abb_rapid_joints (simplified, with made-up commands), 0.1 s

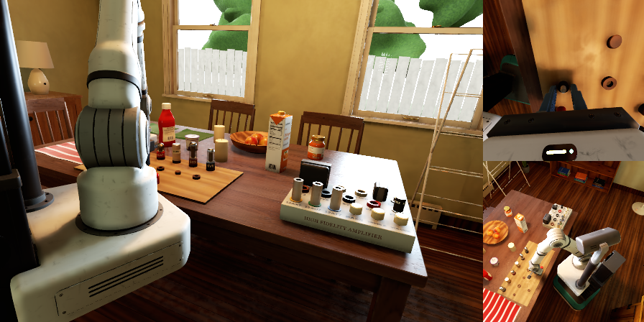R joints -61 29 129 0 22 126, 254 349 35, 0 0 -100, 91 41 0, 28. Torso joints 437. Base. Camera -117 -536 400, 65 69 -32, 74 -67 6
MoveAbsJ [-60.8,29.1,129.2,0.4,21.8,126.4], v10, fine, tool0;
g_MoveTo 28.1;
Set_torso [436.5];
Set_base [0.0,0.0,0.0];

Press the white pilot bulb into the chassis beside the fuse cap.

MoveAbsJ [-60.8,29.4,129.2,0.4,21.4,126.4], v20, fine, tool0;
Set_base [0.1,0.0,0.0];
